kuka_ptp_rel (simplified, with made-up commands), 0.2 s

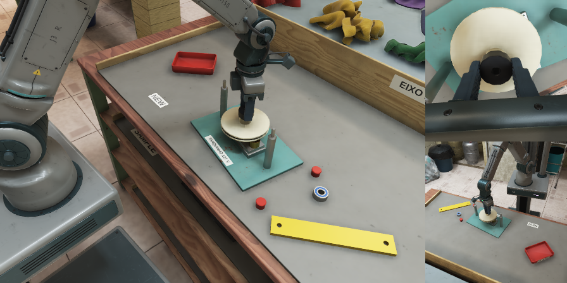R joints 27 31 9 102 -6 49 22, 538 -175 127, 0 0 -100, -60 -80 0, 38. Torso joints 493. Base. Camera 15 -579 661, 50 51 -70, 71 -70 0

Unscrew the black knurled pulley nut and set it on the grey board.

PTP_REL {A1 4.41, A2 0.34, A3 5.67, A4 0.25, A5 -3.63, A6 -0.01, A7 -20.94}
GRIP(0.2)
